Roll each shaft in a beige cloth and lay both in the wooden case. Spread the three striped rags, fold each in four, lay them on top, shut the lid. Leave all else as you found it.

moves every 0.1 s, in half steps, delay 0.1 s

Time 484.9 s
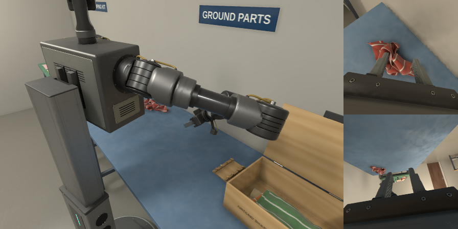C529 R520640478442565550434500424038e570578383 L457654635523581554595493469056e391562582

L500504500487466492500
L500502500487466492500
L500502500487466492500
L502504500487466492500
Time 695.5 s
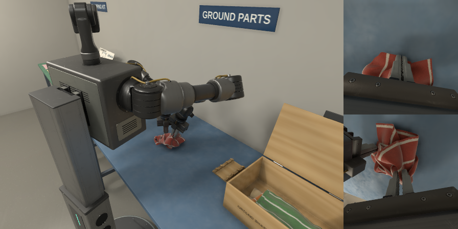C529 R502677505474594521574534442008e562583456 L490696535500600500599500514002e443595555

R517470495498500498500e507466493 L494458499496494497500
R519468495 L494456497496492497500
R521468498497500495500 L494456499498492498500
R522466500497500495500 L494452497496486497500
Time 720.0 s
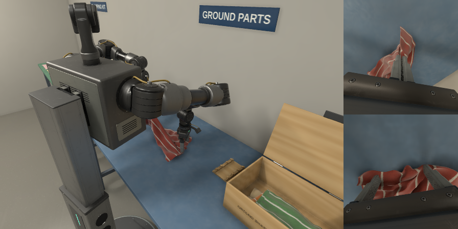C529 R519697504500600499467499406108e553595466 L461658550512599490562500578002e400568581

R500502498
R500492498
R500480500
R500470500
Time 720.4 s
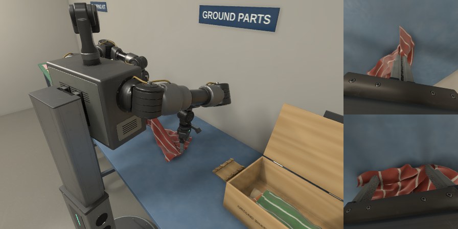C529 R519697504500600500467500406109e553595466 L461658550512599490562500578002e400568581

R500464500500500500490
R503462494500500500492
R506460491500500500473
R508460487
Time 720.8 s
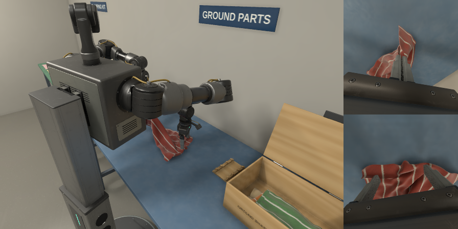C529 R519690503500600500467500406099e555591465 L461658550512599490562500578002e400568581

R511460484500500500469
R511464484
R508472487
R506484491498500500500
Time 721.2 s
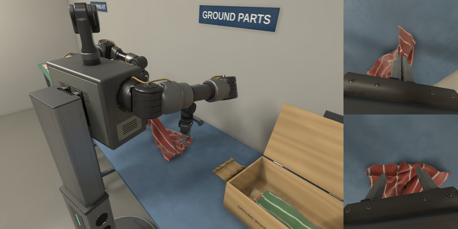C529 R521682501500600500467500406070e558586462 L461658550512599490562500578002e400568581

hold
hold
hold
hold
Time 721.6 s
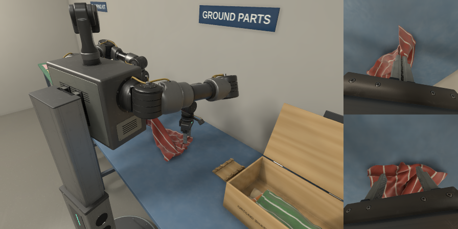C529 R522681500500600500467500406070e559584461 L461658550512599490562500578002e400568581

R494510497500508500493e497502504
R487520492500516500482
R482530489500526500500
R480536486500530500479
R482536489500530500500
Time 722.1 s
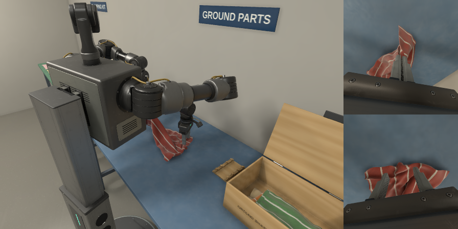C529 R520684499500600499458500409052e558586462 L461658550512599490562500578002e400568581

R484536489500526500500
R489534492500516500500
R493532495
R494530497
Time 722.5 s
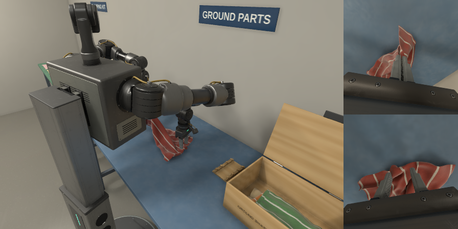C529 R517691497500600499443499418043e556593462 L461658550512599490562500578002e400568581

R496528499
R498522500
R500514500
R500508500
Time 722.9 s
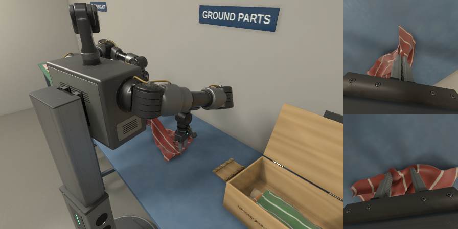C529 R516697496500600499443499418043e555597462 L461658550512599490562500578002e400568581

R500506498
hold
hold
R500506498500500500495
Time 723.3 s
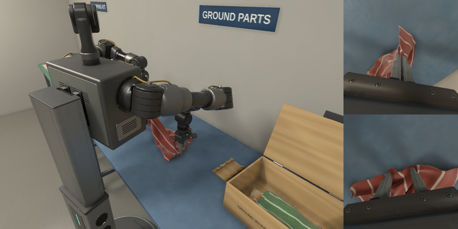C529 R516697496500600500443500418043e555598462 L461658550512599490562500578002e400568581

hold
hold
hold
R500506500500500500496
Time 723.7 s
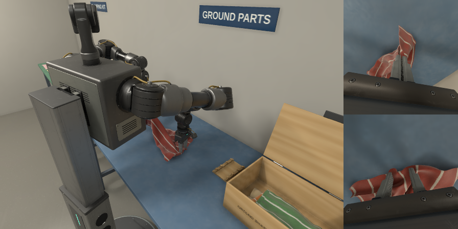C529 R516697496500600500443500418038e555598461 L461658550512599490562500578002e400568581

hold
R500506500500500500495
hold
R500506498500500500496
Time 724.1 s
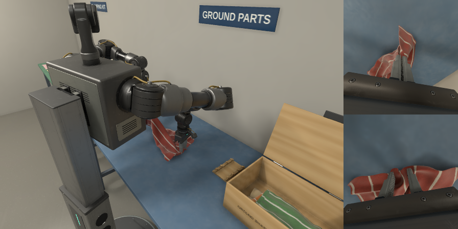C529 R516697496500600500443500418030e555598461 L461658550512599490562500578002e400568581

hold
R502506498500500498495
hold
R500506500500500500496
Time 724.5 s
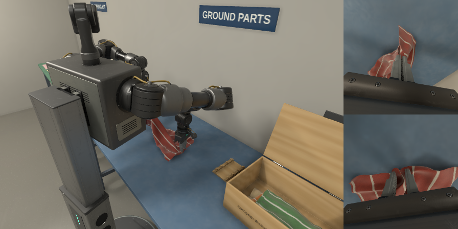C529 R516697496500600500443500418021e555598461 L461658550512599490562500578002e400568581

hold
R500506500500502500495
hold
R500506498500500500494
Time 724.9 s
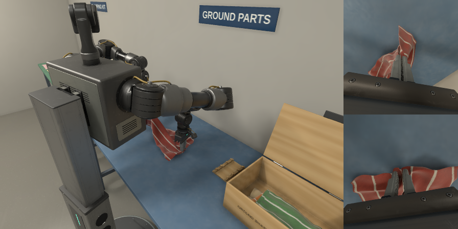C529 R516697496500600500442500418012e555598461 L461657550512599490562500578002e400568581

R500506498500500500494
R500506498
hold
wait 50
R502492498 L499496506502500500500
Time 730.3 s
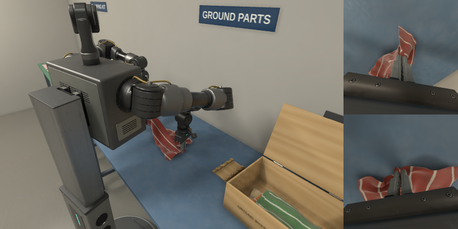C529 R516697496500600500442500418005e555598461 L461658550512599490562500578002e400568581

R504478499 L498492510
R506466501 L498488514502500502500
R508460501e508464503 L498488514
R508458501e508460503 L496488513502500502500
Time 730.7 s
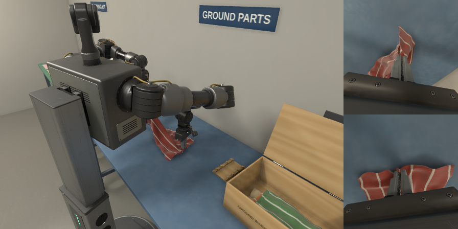C529 R517693496500600500442500418004e556596461 L461656552511599491562500578002e400567581

R509456504e506464503 L496488513502500502500
R513456506 L498488514502500502500
R517452509 L498488514502500502500
R520450512 L498488514502500502500
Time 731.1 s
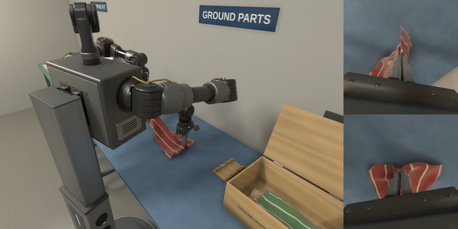C529 R519684497500600500442500418004e558588461 L460654555510599492562500578002e399565581

R518450513500502500500 L496488513502500502500
R520450514 L496490513502500502500
R522450514498502500500 L495490515502500502500
R524448514498502500500e502448500 L497490516502500502500e498496500
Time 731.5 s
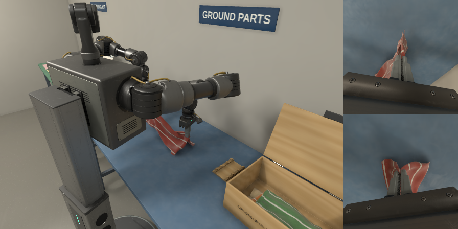C529 R523674500500600500441500419004e560581460 L459651558509599493562500578002e399563581

R523450516e500438502 L497490516504500503500e502488498
R522450514500502500500e502444498 L497492516504500503500
R522452514500502500500e501458496 L499492516503500505500
R520458512e503466492 L497496518
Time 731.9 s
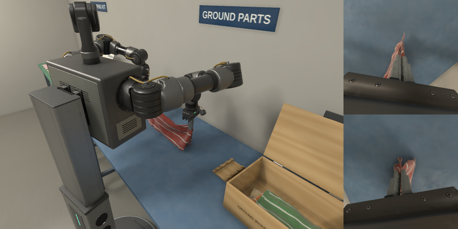C529 R527664503500600499440499420004e560570460 L459649561507600495562500578002e399561580

R518466511500502500500e498462498 L499498518503500505500
R520466512e494454501 L498496520503500505500
R518468511500502500500e496460499 L499498518503500505500e509480495
R519470509 L497500518503500505500e511478494
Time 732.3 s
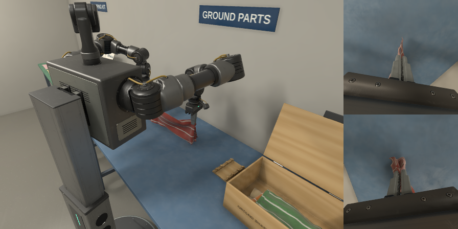C529 R531657505500600500439500421004e560562459 L458649565504600497562500578002e400560580

R519468507500502500500 L499500518505500505500e509478495
R521470508 L499502516e513490494
R519474507 L499502516504500503500
R511484506 L498500512
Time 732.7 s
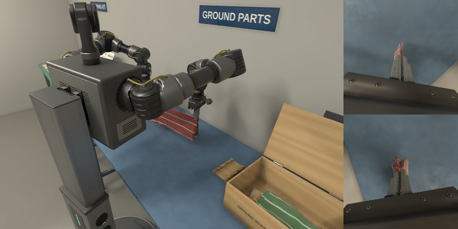C529 R535651507500600500438500421004e560557458 L458649568501600499562500578002e402556579

L497500506502498502500
L498500502
hold
hold
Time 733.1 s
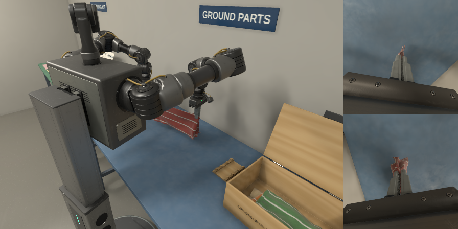C529 R536649508500600500439500421004e560556458 L458649569500600500562500579002e403556579

hold
hold
hold
hold
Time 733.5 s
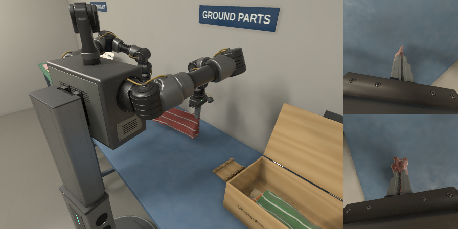C529 R536649508500600500439500421004e560556458 L458649569500600500562500579002e403556579

hold
hold
hold
hold
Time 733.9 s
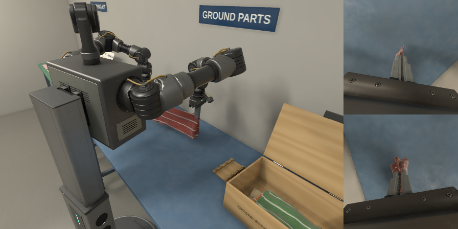C529 R536649508500600500439500421004e560556458 L458649569500600500562500579002e403556579

hold
hold
hold
hold
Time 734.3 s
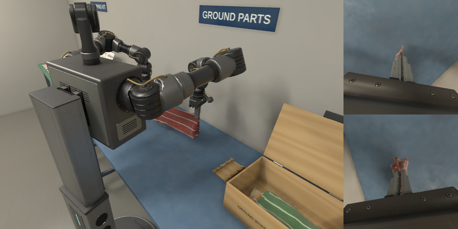C529 R536649508500600500439500421004e560556458 L458649569500600500562500579002e403556579

hold
hold
hold
hold
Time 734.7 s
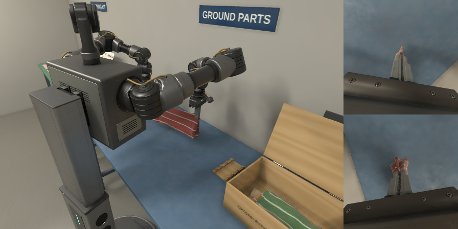C529 R536649508500600500439500421004e560556458 L458649569500600500562500579002e403556579

hold
hold
hold
hold
hold
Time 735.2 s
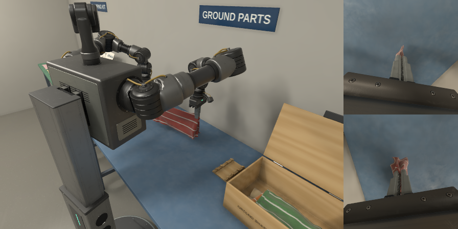C529 R536649508500600500439500421004e560556458 L458649569500600500562500579002e403556579

hold
hold
R502512500 L500512502
R504524503 L501522504
R505532505 L503532507
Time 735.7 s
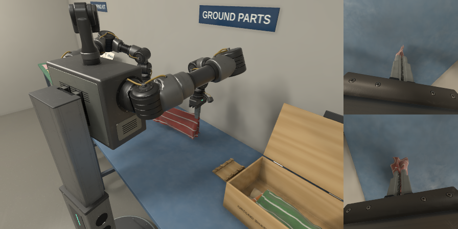C529 R536650508500600500439500421004e560556458 L458650569500600500562500579002e403556579

R505534507 L503534507
R502538502 L500536502
R497540495 L496538497
R494538491 L491538492
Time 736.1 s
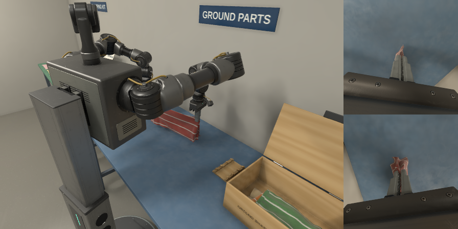C529 R537656509500600499439499421004e560561460 L459656570500600500562500579002e405561579

R490538486 L488538488
R484534477 L482534478
R477530469 L477530471
R474524465 L472524464
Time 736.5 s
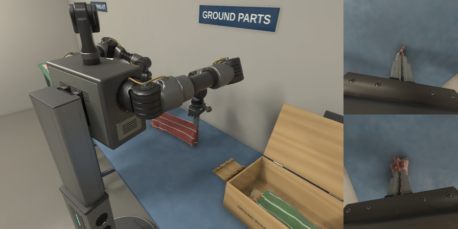C529 R535664507500600499438499421004e560567460 L457664568500600500562500579002e404566580

R471522460e505510493 L468520462
R469520458 L468520462
R471522460502500498500 L468522462502500498500e491510503
R472528464505500495500 L470528464505500497500e491518503
